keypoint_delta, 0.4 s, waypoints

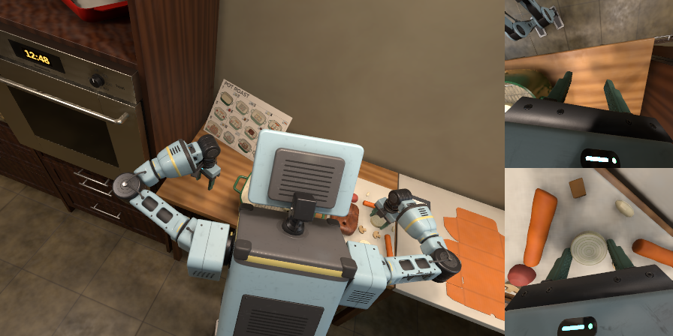R 790 1195 719, 1 100 0, 43 0 -90, 65. L -41 1050 752, -5 100 -6, -76 0 65, 60. Base. Camera 2081, 12 77 63, 99 -15 0

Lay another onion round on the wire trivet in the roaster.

R499492501502500494498500502 L500500500500500500500500500 B500500500
